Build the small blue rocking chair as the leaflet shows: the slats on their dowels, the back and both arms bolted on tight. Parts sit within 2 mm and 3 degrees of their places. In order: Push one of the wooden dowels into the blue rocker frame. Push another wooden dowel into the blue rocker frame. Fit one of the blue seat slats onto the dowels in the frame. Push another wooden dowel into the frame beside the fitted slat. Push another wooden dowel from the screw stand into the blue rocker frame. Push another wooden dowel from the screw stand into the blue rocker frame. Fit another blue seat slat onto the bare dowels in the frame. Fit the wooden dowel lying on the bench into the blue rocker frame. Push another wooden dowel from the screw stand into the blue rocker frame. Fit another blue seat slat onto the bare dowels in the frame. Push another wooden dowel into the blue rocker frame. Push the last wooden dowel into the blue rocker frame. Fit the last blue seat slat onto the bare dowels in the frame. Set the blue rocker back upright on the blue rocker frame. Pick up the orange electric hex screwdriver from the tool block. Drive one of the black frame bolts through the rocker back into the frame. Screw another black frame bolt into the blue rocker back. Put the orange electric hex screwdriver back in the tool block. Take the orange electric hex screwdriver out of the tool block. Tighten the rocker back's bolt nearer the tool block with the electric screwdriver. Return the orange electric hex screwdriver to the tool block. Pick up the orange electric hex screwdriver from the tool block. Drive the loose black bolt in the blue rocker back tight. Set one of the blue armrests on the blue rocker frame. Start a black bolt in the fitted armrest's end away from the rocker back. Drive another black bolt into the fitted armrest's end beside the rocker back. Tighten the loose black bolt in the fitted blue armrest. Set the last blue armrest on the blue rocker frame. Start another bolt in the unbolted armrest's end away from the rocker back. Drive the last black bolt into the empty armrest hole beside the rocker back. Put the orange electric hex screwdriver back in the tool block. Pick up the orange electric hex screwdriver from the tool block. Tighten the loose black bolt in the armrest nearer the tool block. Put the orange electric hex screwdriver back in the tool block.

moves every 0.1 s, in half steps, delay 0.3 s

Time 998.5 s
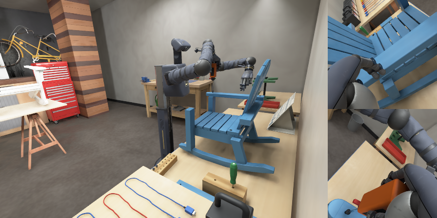C518 R596530574506600497562498579037t521520624i520571625m504573626r488563621l472567609e555517488 L652566559500600500561500579073t515497625i524409626m507409626r490460565l479461560e639528647

R501518499
Rt499529491i501483495
Rt497529492i501483496r500499500
hold
R500518497t498531490m500488496
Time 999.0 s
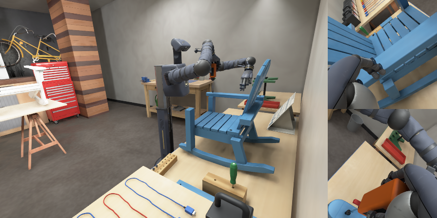C518 R596530575507600498562498579037t521520624i520571625m504573626r488562621l472567609e555517488 L652566559500600500561500579073t515497625i524409626m507409626r490460565l479461560e639528647

hold
R503518497
R503518497t500532490i499482495
hold
Rt500534489i500481494m501487496
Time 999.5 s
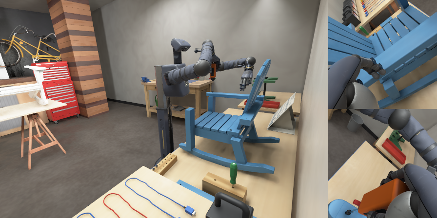C518 R596531575507600497562498579037t519520624i521571625m504573626r488563621l472567609e554517488 L652566559500600500561500579073t515497625i524409626m507409626r490460565l479461560e639528647

R501518499
hold
R501518499t501535489
Rt501536488i499480495
R503518497
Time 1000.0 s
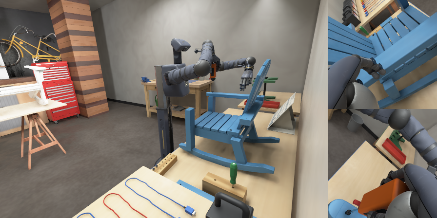C518 R596531575506600497562498579037t519520624i521571625m504573625r488563621l472567609e555517488 L652566559500600500561500579073t515497625i524409626m507409626r490460565l479461560e639528647

Rm500486497
hold
hold
R500518497t501534488m500487496
R500518497t501533489i500481495
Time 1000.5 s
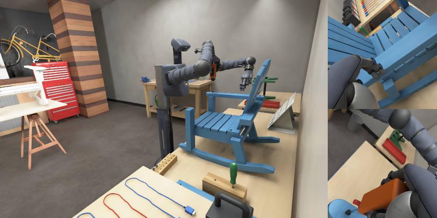C518 R596531575506600497562498579037t520521624i520571625m504573626r488563621l472567609e555518488 L652566559500600500561500579073t515497625i524409626m507409626r490460565l479461560e639528647

hold
R503518497
R503518497
hold
hold
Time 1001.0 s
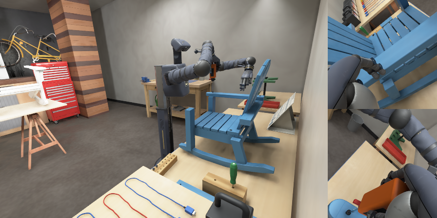C518 R596532575507600498562498579037t521521624i520572625m504573626r488562621l472567609e554518488 L652566559500600500561500579073t515497625i524409626m507409626r490460565l479461560e639528647

R501518499
hold
R500518497
R501518496
R503518497
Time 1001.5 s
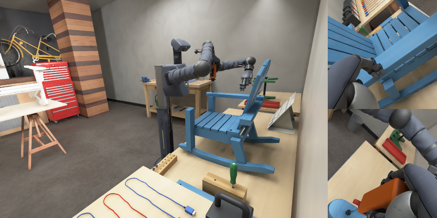C518 R596532575507600497562498579037t521521624i520572625m504573626r488562621l472567609e555518488 L652566559500600500561500579073t515497625i524409626m507409626r490460565l479461560e639528647

R503518497
hold
hold
hold
R500518497
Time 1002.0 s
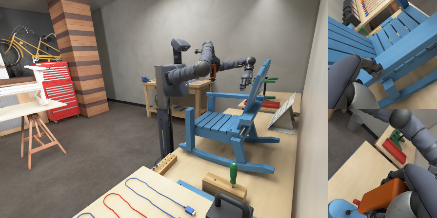C518 R596532574507600498562498579037t521521624i521572625m504573626r488562621l472567609e554518488 L652566559500600500561500579073t515497625i524409626m507409626r490460565l479461560e639528647

hold
hold
R501518499
hold
hold
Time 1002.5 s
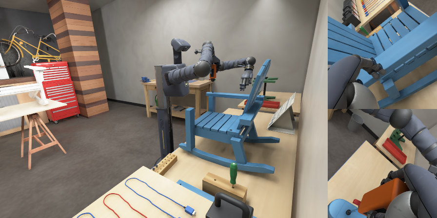C518 R596532574507600498562498579037t520521624i521572625m504573626r488562621l472567609e554518488 L652566559500600500561500579073t515497625i524409626m507409626r490460565l479461560e639528647

hold
R501518496
hold
R501518499
R501518499
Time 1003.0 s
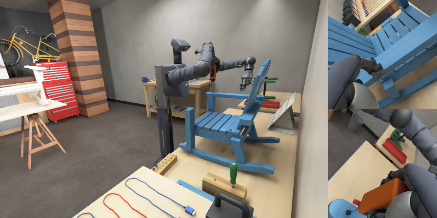C518 R596533575506600498562498579037t520521624i521572625m504573626r488562621l472567609e554519488 L652566559500600500561500579073t515497625i524409626m507409626r490460565l479461560e639528647

hold
Rt502533490m500487497r500498499
R500518497
hold
hold
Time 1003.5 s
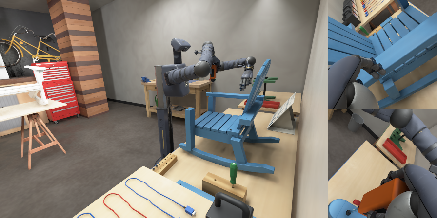C518 R596533575506600498562498579037t520521624i521572625m504573626r488562621l472567609e554519488 L652566559500600500561500579073t515497625i524409626m507409626r490460565l479461560e639528647

R503518497
Rt501532490
R501518496
hold
R500518497
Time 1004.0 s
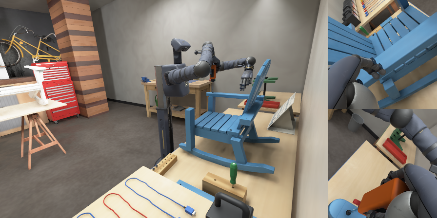C518 R596533575506600498562498579037t521521624i521572625m504573626r487562620l472567609e554519488 L652566559500600500561500579073t515497625i524409626m507409626r490460565l479461560e639528647

R501518499
Rt500531490m501488497r501499500
hold
hold
hold
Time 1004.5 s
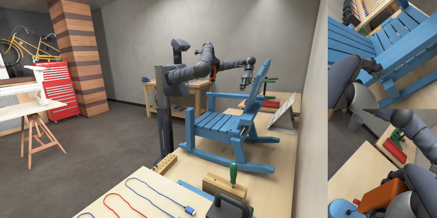C518 R596534575506600498562498579037t522521624i521572625m504573626r488561620l472567609e554519487 L652566559500600500561500579073t515497625i524409626m507409626r490460565l479461560e639528647

hold
hold
hold
R501514496t524536490i498490498r501493498
Rt532534492i498495499m495486497r501492497
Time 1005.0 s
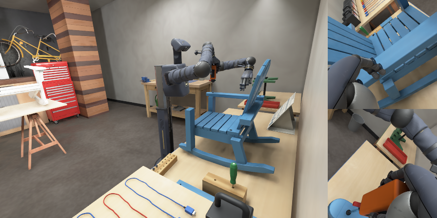C518 R596534575507600498561498580038t503518623i522566624m507575626r488566622l472567609e554520487 L652566559500600500561500579073t515497625i524409626m507409626r490460565l479461560e639528647

Rt531532493i498496499
Rt530530494i498496499m495486497
Rt529529495i498497499r500493498
R503502494t529528495m495487497r500494498
R503492494
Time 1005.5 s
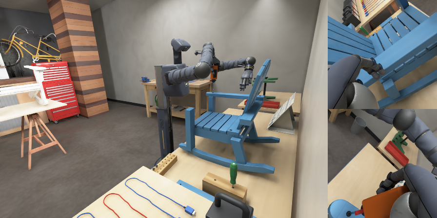C518 R596534575507600499558497581037t497518622i521565624m508576626r488567622l472567609e554521487 L652566559500600500561500579073t515497625i524409626m507409626r490460565l479461560e639528647

R503490494t529528495i499497499
hold
Rt521533490i499489497m499485496r501496499
Rt519537488i499484496m499484496r501496499
R499494501499504499500t519539486i499483495m499483495
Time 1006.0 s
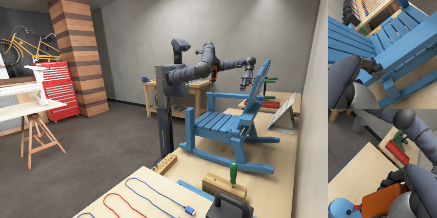C518 R596534574505600498560499580040t512518624i520570625m503576626r487564621l472567609e555520488 L653566559500600500561500579073t515497625i524409626m507409626r490460565l479461560e639528647

R500494500499490499500
R501494499500476500500t518537487
R500492500500470500500t517536488i499484496m500484496
R499494501501472499500t514534489i499484496m500486496r500499500
R499494501501484499500t511532490i499484496r500501500
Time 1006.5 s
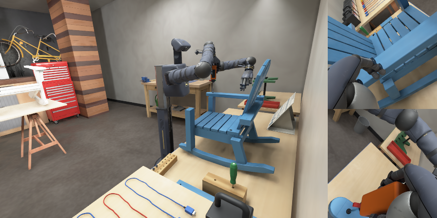C518 R596534574505600498551499586039t517519624i520570625m503575627r488562621l472567609e556521488 L652566559500600500561500579073t515497625i524409626m507409626r490460565l479461560e639528647

R499494501500496500500t508528491i499484496m501488496
Rt505525493i499486496m501489496r500502501
Rt504523494i500487497m501490497r500501500
R497490500t504521495i500488497 L500496503
R497466500 L500480511500496500500
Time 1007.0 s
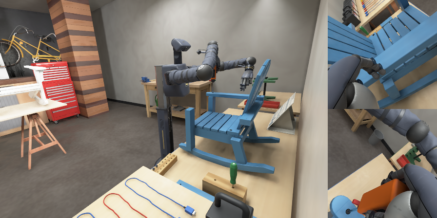C518 R596533574506600499537499593038t523520625i520572626m503574627r488561620l472567609e558524489 L652566559500600500561500579073t515497625i524409626m507409626r490460565l479461560e639528647

R499440501500502503500e506462511 L503462525500490500500e501474530
R499436504500502508500t499522494i500486496e510458516 L506468551500478500500e503474568
R500444503501502510500t497524494i500484496r500499500 L510484575500468500500
R501466501501500507500t496526493i500483496m501491497 L514494588500462500500
R501488501t495528491i500482495m501490496 L514494588500462500500
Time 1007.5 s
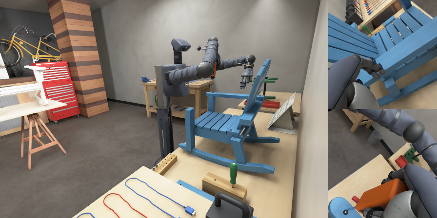C518 R596524574503600499538499592036t528521624i520572625m503572626r488561620l472567609e559518491 L653561564500600500555500584073t515497625i524409626m507409626r490460565l479461560e639524654

Rt494528491 L513496583500462500500
Rr500501500 L511496582500462500500e478490596
R497498500t493527492 L510494583500462500500e470488595
L511494585500462500500e468490586
Rt493527492i501482496r500499500 L513494586501464501500
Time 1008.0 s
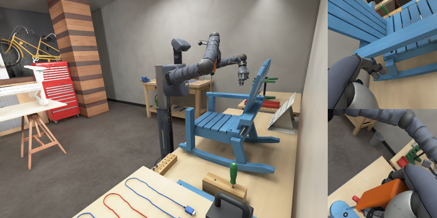C518 R596520574500600500538500592036t527522624i519572625m502572626r487561620l472567609e560516492 L657560587500600500522500597073t515497625i524409626m507409626r490460565l479461560e636523682

L514494585501464501500
Rt494525493i501483496 L513494583500462500500
L513494581500464500500
Rt495524493i500484496r501499500 L510496569500470500500
Rt495525493 L507498552501478501500
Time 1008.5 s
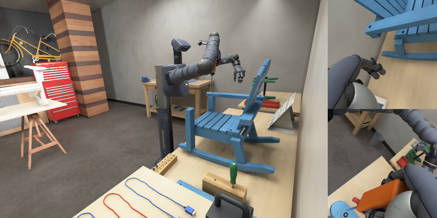C518 R596520574500600500538500592037t523521624i520572626m502573626r487562621l472567609e560516492 L661558609500600500488500599073t515497625i524409626m507409626r490460565l479461560e626522704

Rt495525493i500485496 L504498527501488501500
Rt496526493
hold
Rt497528492i500484496
hold
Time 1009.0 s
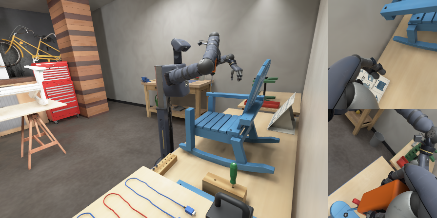C518 R596520574500600500538500592038t521520625i520571625m503573626r488563621l472567609e560516492 L662558621500600500471500596073t515497625i524409626m507409626r490460565l479461560e621524713

hold
B500500499
B500500495
B500500490
B500500483
